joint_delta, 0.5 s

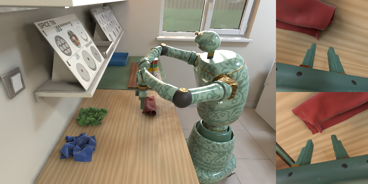R joints 123 13 -107 81 -102 95 -131, 585 -37 69, 0 1 -100, 23 97 1, 43. L joints 111 34 -88 91 130 -114 94, 589 163 72, 0 -1 -100, 0 100 -1, 29. Torso joints 152. Base. Camera 615 1111 676, 0 -88 -47, -100 -1 2

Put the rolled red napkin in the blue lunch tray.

R505478519508494518712507 L500554524543524460445500 B500500500
